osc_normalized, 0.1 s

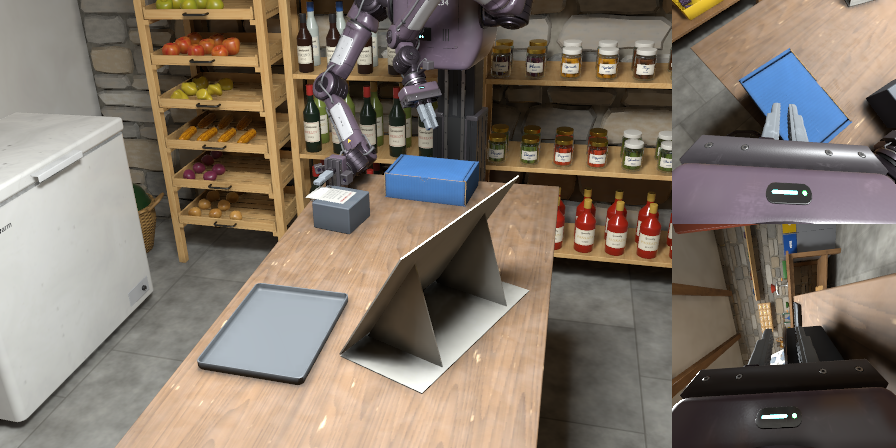R 649 -115 914, 100 2 0, 0 0 -100, 30. L 345 83 1021, 37 53 -76, 82 -57 0, 10. Base. Camera 2157 848 1694, -76 -47 -45, -49 87 -6

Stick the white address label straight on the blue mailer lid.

[0.000, 0.000, 0.000, 0.000, 0.000, 0.000, 0.99, 0.000, 0.000, 0.000, 0.000, 0.000, 0.000, 0.82, 0.000, 0.000, 0.000]
